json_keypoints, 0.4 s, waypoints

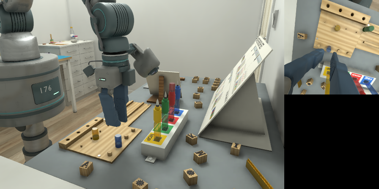R 644 -185 88, 1 1 -100, 0 100 1, 23. Base. Camera 915 -613 336, -40 85 -34, 91 42 -2
{"arm": {"points": [643.0, -186.2, 208.4, 643.9, -206.4, 88.2, 644.0, -163.1, 88.7]}, "base": [0.0, 0.0, 0.000]}

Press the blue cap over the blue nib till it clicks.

{"arm": {"points": [641.7, -185.4, 192.2, 642.7, -206.4, 72.1, 642.8, -163.1, 72.3]}, "base": [0.2, -0.2, 0.000]}
